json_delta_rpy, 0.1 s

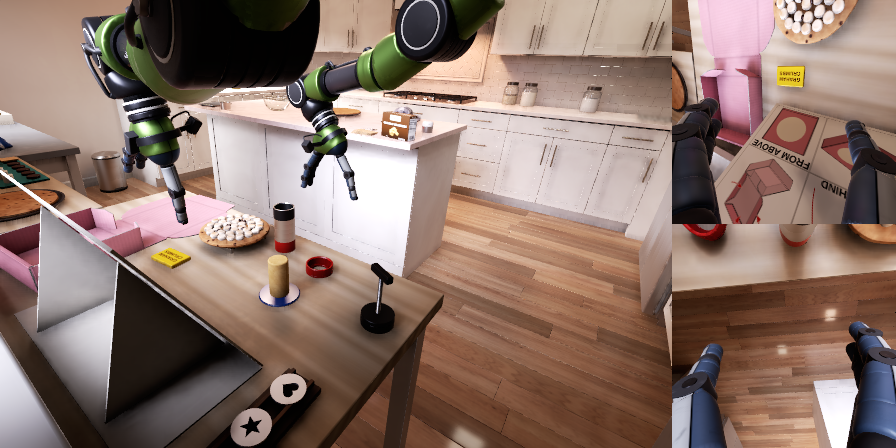R 606 -310 128, 0 0 -100, 100 0 0, 126, tips 0 -75 146, 12 74 147, -12 74 147. L 708 63 199, 46 -12 -88, -89 -3 -46, 126, tips 0 75 145, 12 -74 147, -12 -74 147. Base. Camera 98 349 417, 54 -73 -42, -80 -60 3

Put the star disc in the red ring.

{"right": {"position": {"x": -0.1, "y": 0.4, "z": 0.2}}, "left": {"position": {"x": -0.2, "y": 0.4, "z": 0.1}}, "base": {"forward": -2.0, "left": -11.4, "turn_left": 0.9}}
